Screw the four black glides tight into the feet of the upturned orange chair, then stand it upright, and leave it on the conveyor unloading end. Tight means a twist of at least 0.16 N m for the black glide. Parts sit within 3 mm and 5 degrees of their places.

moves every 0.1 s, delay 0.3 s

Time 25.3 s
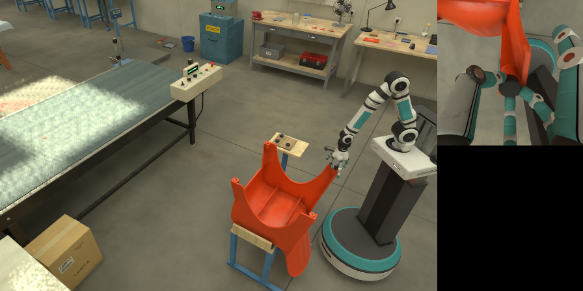C538 R695834613500600500599500511028t500477646i589471645m513518646r487518647l410471645e737679611

R501499500500482501500m501501500r500501500
R501498500500467501500r500501500
R501498500500454500500t500499500m501501500r500501500
R501498501500449500500t500497500i502499499m502502500r498503500l498499499
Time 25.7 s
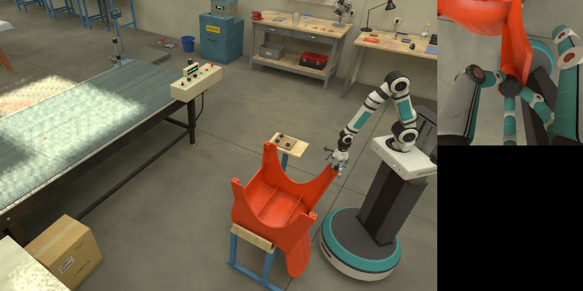C538 R695834613500600500598500522031t500476647i589471645m514519647r486518647l410471645e737679610

R500499501500448500500t500495500i510497495m503504500r496505500l490497495
R500499501500448500500i516495491l487496492
R500499501500448500500t500499500m502502500l484495489
R501499501500448500500i512496491r500501499l487496490
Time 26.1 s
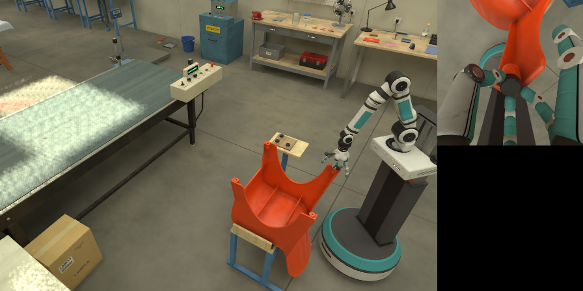C538 R695834613500600500570500571034t500474647i589471645m515521647r486520647l410471645e738679610

R501499501500448500500i509497493l490497492
R501500500500447500500i507497494l494498495
R501500500500447500500
R501499501500448500500
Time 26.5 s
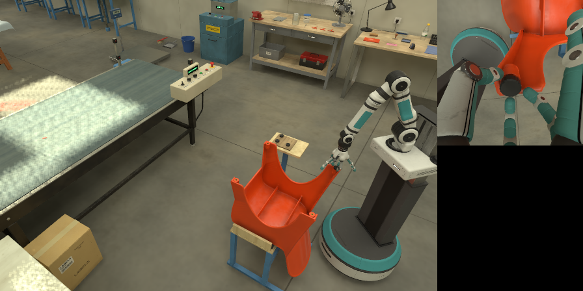C538 R695834613500600500490500599042t500471647i607466634m517523646r483524647l392465633e738679610

R500499501500448500500i502500498
R500499501500448500500
R501500500500448500500
R501500500500448500500i503499497
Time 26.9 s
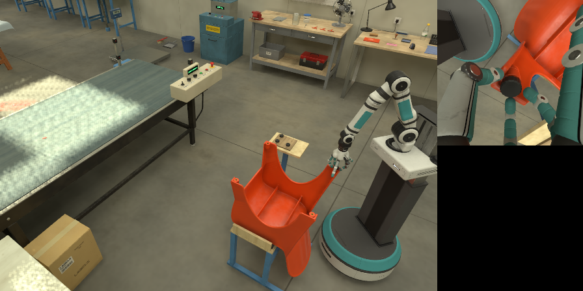C538 R695834613500600500423499563042t500471647i611464631m517523646r483524646l387464629e738679610

R501499501500448499500
R500499501500448500500
R501499501500448500500
R501500500500448500500i502499498
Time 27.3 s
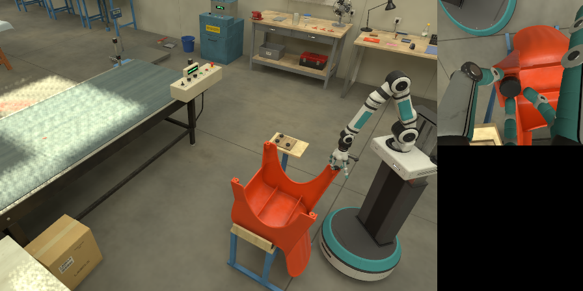C538 R695834613500600500400500490042t500471647i611464631m517523646r483524646l387464630e738679610

R501500500500448500500
R501500501500448500500
R501500501500447500500i500500499
R501500501500447500500
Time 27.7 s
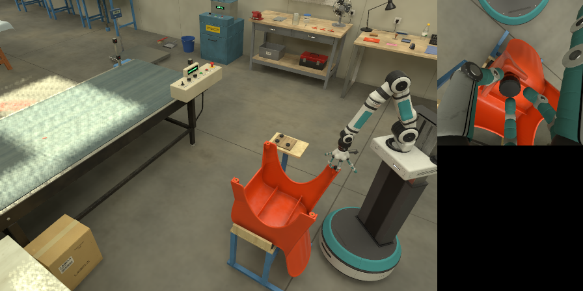C538 R695834613500600500436500423042t500471647i612464630m517523646r483524646l387464630e738679610

R501500500500448500500
R501500500500448500500
R500500501500448500500i502499498
R500500501500448500500i502499498
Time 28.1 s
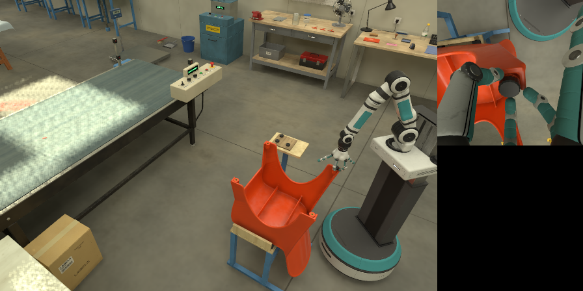C538 R695834613500600500510500400042t500471647i610464632m517523646r483524646l387464630e737679611

R501500501500448500500
R501499500500448500500i504499496
R501499500500461500500
R501499501500482500500
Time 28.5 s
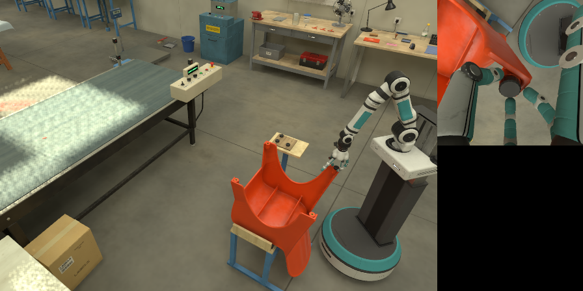C538 R695834613500600500577500436042t500471647i609464633m517523646r483524646l387464630e737679610

Ri502499498
R501500501
Ri504499496r499500500
Rt500504500i504499496m498497500r501497500
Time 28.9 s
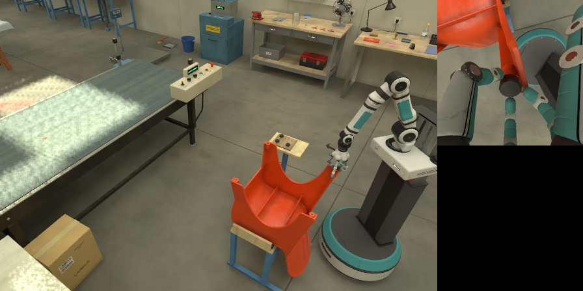C538 R695834613500600501597500476042t500471647i609464633m517523646r483524646l387464630e737679610

Rt500505500m497496500r502497500
R501499501499501500500t500505500r503497500
R501499501499502500500t500505500m497496500r503497500
R501499501500502500500t500500499m497496500r502497500
R501500500500502500500t500499499m497496500r502496500
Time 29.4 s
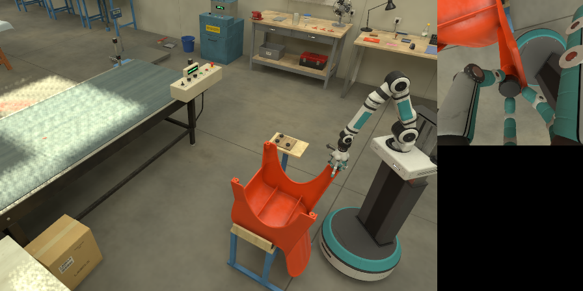C538 R695834613501600500597500475035t500475647i609464633m515520647r485521646l387464630e737679611

R502500500500507500500t500502499m499499499r500499500
R501499501500515501500t500509497i503499498m497497497r502497498l501500501
R500499501500527501500t500514495i499500500m495494496r504495497l504501503
R501499501500541500500t500515493i496501503m493491495r506492495l507502506
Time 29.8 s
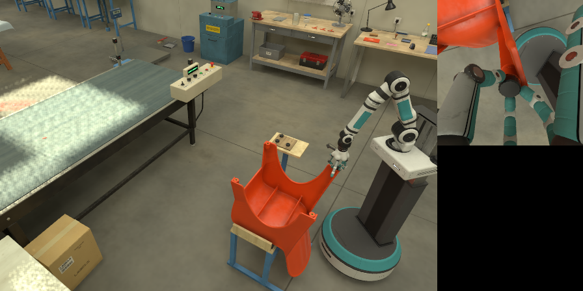C538 R695834613501600500595499470031t500475647i609464633m514518647r487518647l387464630e737679611

R502499500500549500500t500510495i494502505m495493496r504494496
R502499500500552500500t500511495i494502505m494491496r504492496l506502505
R502499500500552500500t500513493i494502505m493490494r505491495l506502505
R501499501500552500500i494502504l506502505
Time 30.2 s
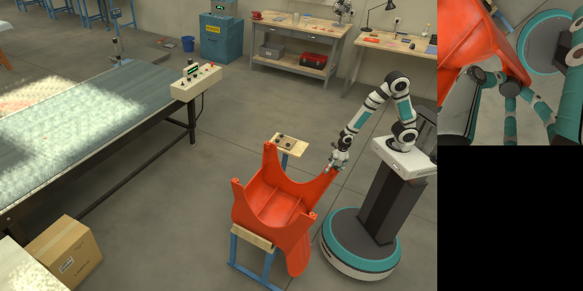C538 R695834613500600500565500424029t500478646i606465635m513518646r487519646l393465634e737679611

R501499501500552500500i494502504l505502504
R501499500500553500500t500513494m495490495l502501502
R501499500500553500500i495502503
R501499501500552500500
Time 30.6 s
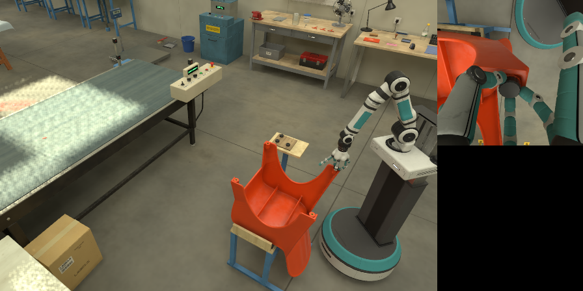C538 R695834613500600500493500400028t500478646i599468640m513518646r487518646l400467640e737679611

R502499501499552500500
R502499501499552500500i497501501
R502499501500552500500
R502499500500552500500i497501501
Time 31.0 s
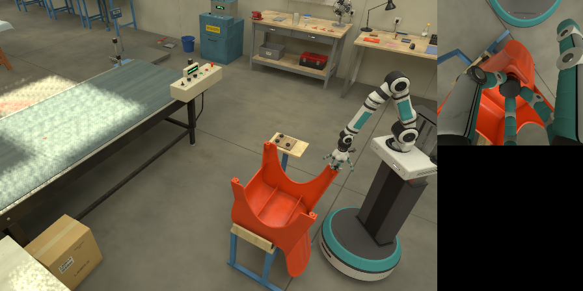C538 R695834613500600500425500434029t500478646i594469643m513518646r487519646l402468641e737679611

R502499500500552500500i497501501m493489494
R501499501500552500500
R501499500500552500500
R501499500500553500500
